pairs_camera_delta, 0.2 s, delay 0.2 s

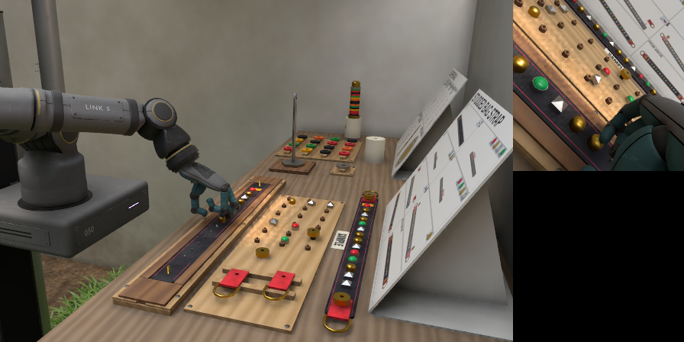R -82 91 881, 0 96 28, 95 9 -30, 16, tips 14 19 91, 15 58 89, 5 37 62. Base. Camera 1140, 1 -96 -28

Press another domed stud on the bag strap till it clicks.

position x=+0 y=+8 z=+3 rotation rx=+0.2 ry=-0.1 rz=+0.6 grip=+2 thumb thumb_x=+0 thumb_y=+0 thumb_z=+0 index index_x=-1 index_y=+4 index_z=+5 middle middle_x=+0 middle_y=+0 middle_z=-1 | base forward=+0 left=+0 turn_left=+0.0
